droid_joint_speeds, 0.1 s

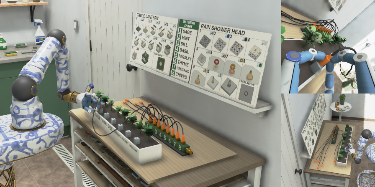R joints -38 52 5 121 104 -90 69, 443 24 977, 46 -88 -9, -85 -46 26, 7, tips 0 -15 134, 8 8 131, -4 7 131. Torso joints 576. Base. Camera -330 -1586 1623, 51 81 -31, 85 -53 0

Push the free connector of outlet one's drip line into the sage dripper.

[0.00, -0.10, 0.01, 0.05, 0.01, -0.01, -0.05, 0.98, 0.000, 0.000, 0.000, 0.000, 0.000, 0.000, 0.000, 0.000, 0.000, 0.001, 0.000, 0.000, 0.00]
